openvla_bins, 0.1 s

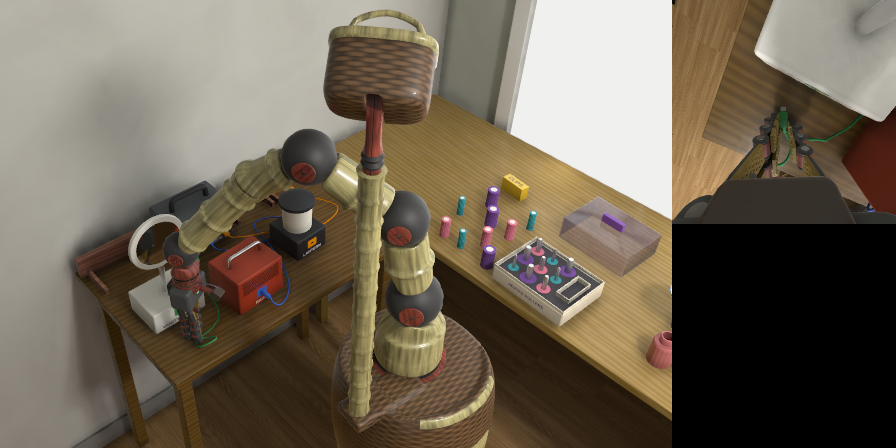R -349 267 1857, -1 76 65, 31 -61 73, 12. Base. Camera 2221, 2 -76 -65

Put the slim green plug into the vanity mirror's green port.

128 125 125 127 130 131 12 128 128 128
